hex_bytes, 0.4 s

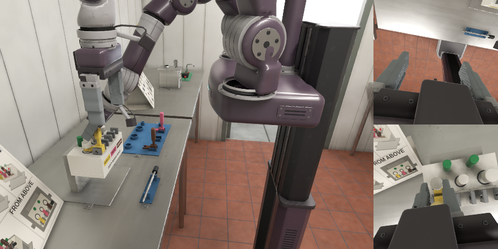R -300 376 703, -59 81 7, 12 0 99, 25. L -158 197 478, 0 100 1, 12 -1 99, 94. Base. Camera 624, 1 44 90, 100 -2 0

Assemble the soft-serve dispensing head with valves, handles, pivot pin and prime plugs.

8037FE800800800800847800800800800800800000800800800
